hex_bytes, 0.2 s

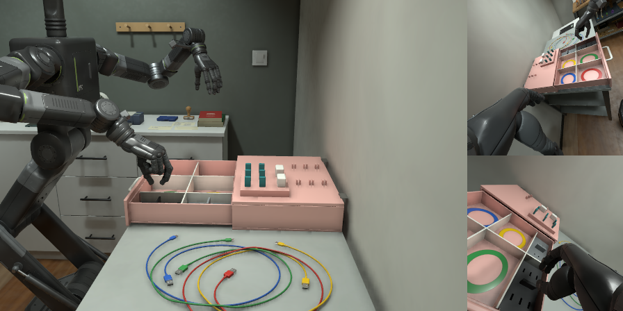R -211 404 1036, 12 99 1, 99 -12 -9, 18, tips 15 30 125, 24 64 126, 6 64 125, -10 41 66, -21 40 59. L -116 238 1583, 0 100 0, -53 0 85, 96, tips 15 12 123, 21 -106 124, 4 -106 125, -13 -107 122, -28 -104 102. Base. Camera 1324, 0 31 95, 100 0 0

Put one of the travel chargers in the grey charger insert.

800800800800800800C8B8007D88067FA82680D8007EE7F3800800800800800800800800800800800800000800800800800800800800800800800800800800800800800800800
